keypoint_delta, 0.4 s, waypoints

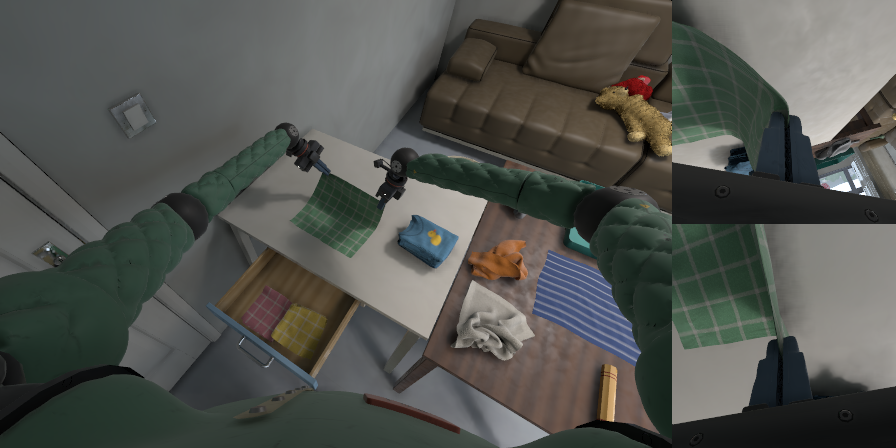R 163 819 681, -23 97 -1, 60 15 79, 2. L -38 802 837, 65 76 -4, 54 -42 72, 2. Base. Head 6 53. Camera 1688, 0 81 59, 100 0 0

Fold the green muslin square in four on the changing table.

R510525517500500501494499494 L512526514503498510498503504 B500500500
